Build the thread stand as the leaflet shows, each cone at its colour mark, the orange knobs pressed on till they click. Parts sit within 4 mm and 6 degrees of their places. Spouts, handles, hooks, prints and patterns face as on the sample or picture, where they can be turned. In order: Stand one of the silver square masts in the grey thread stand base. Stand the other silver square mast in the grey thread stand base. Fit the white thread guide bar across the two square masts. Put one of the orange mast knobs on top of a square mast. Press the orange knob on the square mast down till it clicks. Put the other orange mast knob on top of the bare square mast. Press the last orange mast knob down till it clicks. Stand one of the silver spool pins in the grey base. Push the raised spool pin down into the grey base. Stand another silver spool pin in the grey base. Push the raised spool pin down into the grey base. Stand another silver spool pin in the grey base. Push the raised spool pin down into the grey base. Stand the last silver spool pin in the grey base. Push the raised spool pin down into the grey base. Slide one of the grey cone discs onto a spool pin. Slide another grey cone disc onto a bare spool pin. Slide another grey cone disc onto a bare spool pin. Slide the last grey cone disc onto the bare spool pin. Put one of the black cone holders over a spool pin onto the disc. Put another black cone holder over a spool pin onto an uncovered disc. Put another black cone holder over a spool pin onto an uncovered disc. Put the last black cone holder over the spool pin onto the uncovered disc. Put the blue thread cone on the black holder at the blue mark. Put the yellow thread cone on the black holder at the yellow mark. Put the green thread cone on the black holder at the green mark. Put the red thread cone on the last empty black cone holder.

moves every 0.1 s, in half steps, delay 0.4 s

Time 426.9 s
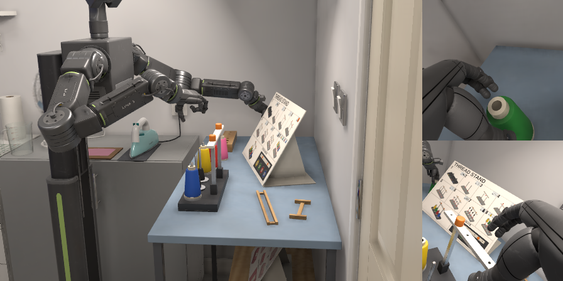C514 R483574627512588545586468541057t513505605i520574605m506574606r492534556l482533550e396569564 L563623783520596481431500428049t513491604i520430605m505430605r492466556l482467550e463571782

Lt500496500i500505500m500505500
Lt500496500i500505500m500505500
Lt500501500i500503500m500500499
Lt500496499m500502499
Lt500490499i499503499m500504499r500500498l500500498
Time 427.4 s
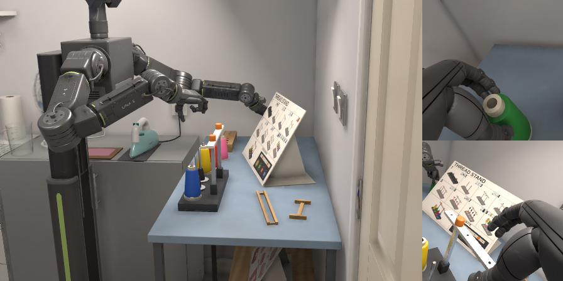C514 R483574627512588545586468541057t513505605i520574605m506574606r492534556l482533550e396569564 L564624783520596481431500428037t513486604i520437605m505436605r492466556l482467550e463571782

L498492499t501486498i499505499m500506499
L498482499t501488498r500500497
L496460501t501487498i499507499m500507498l501500498e500480515
L493436502500504500500r500500498
L484412506499512502500r500500498l500500498
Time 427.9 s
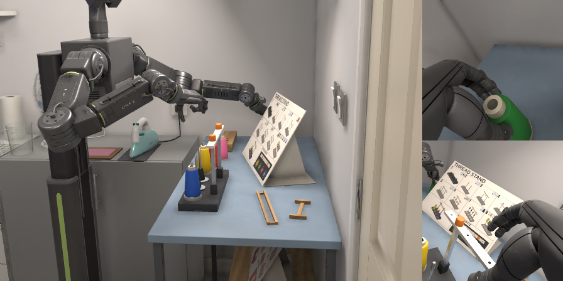C514 R483574627512588545586468541057t513505605i520574605m506574606r492534556l482533550e396569564 L564624783520596481431500428034t513485604i520438605m505438605r492466555l482467549e463571782

L471398507499520502500r500500498l500500498
L454390510499528502500
L436388513501534502500r500500498l500500498
L425386517501540502500
L419386515501542502500r500500498l500499499
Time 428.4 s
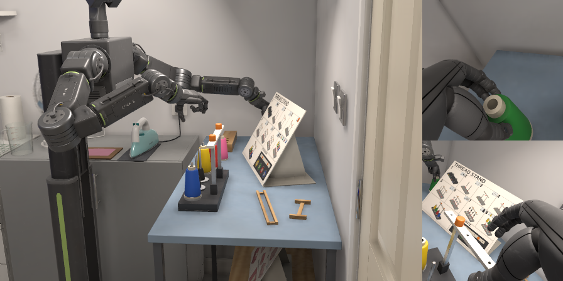C514 R483574627512588546586468541057t513505605i520574605m506574606r492534556l482533550e396569564 L562613783519596481428500430033t513485605i520439606m505439605r492466551l482467546e461565788

L422390514501538502500
L432400512501530502500
L446418508501522502500r499499499l500499499
L461440506502516501500
L474462503500510500500
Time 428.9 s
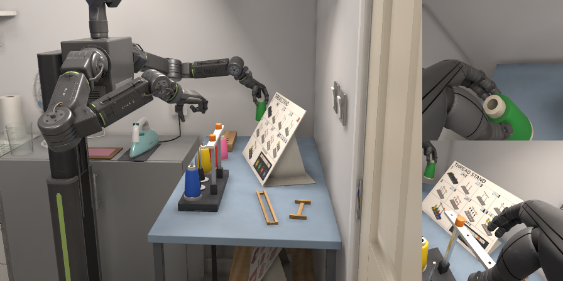C514 R483574627512588546586468541057t513505605i520574605m506574606r492534556l482533550e396569564 L549591786513597478414500450033t513485605i520439606m505439605r492466549l482466544e448554802

hold
Lr500499499
hold
hold
hold
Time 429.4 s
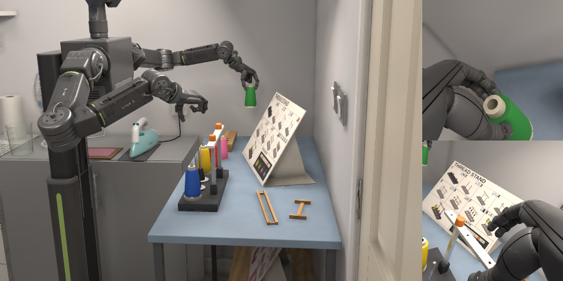C514 R483574627512588545586468541057t513505605i520574605m506574606r492534556l482533550e396569564 L540577787509597478408500462033t513485605i520439606m505439605r491465548l482465543e442547807

B498496500
B495488500
B492479500
B489471500
B486464500
B484457500
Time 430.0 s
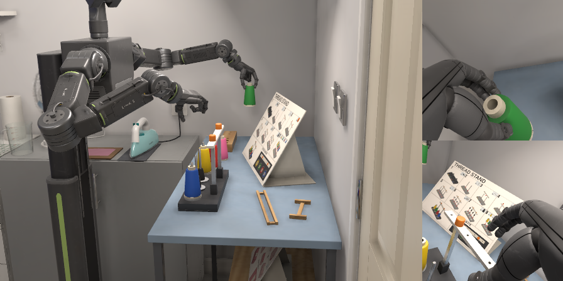C514 R482574626512588545586468541057t513505605i520574605m506574606r492534556l482533550e395569562 L540577787509597477407499462033t513485605i520439606m505439605r491465547l482465543e440546805

B481451500
B479446500
B477442500
B476438500
B475436500
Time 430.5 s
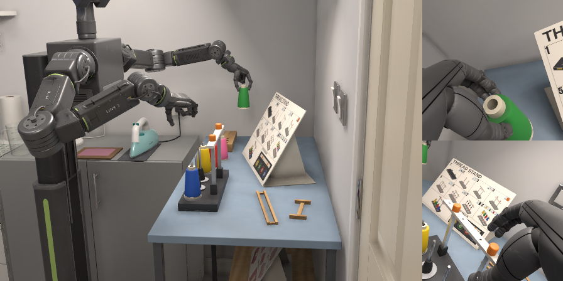C514 R472574608512588545586468541057t513505605i520574605m506574606r492534556l482533550e384569543 L530577769509597477407500462033t513485605i520439606m505439605r491465547l482465543e430546786

B475435500
B475435500
B476437500
B476439500
B477442500
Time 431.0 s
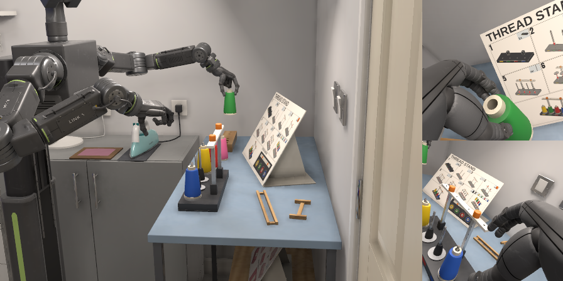C514 R455574577512588545586468541057t513505605i520574605m506574606r492534556l482533550e367569511 L513577738509597477408500462033t513485605i520439606m505439605r491465547l482465543e412546754

B479447500
L498498501 B482453500
B484459500
B487465500
B490473500
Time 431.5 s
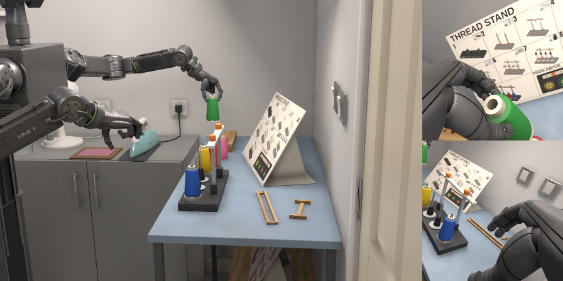C514 R436574543512588546586468540057t513505605i520574605m506574606r492534556l482533550e350569481 L494576704509597478408500462033t513485605i520439606m505439605r491465547l482465543e395546724

B493481500
B496490500
hold
hold
hold
